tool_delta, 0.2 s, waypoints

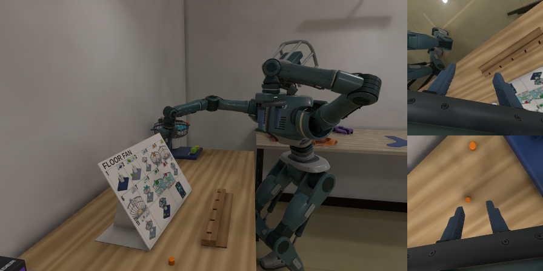R -217 386 1333, -18 97 14, 59 -1 81, 40. L 244 175 901, -1 100 0, -87 0 -50, 68. Base. Camera 507, 0 23 97, 100 0 0

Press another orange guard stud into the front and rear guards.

R492478549504502488500 L500500500
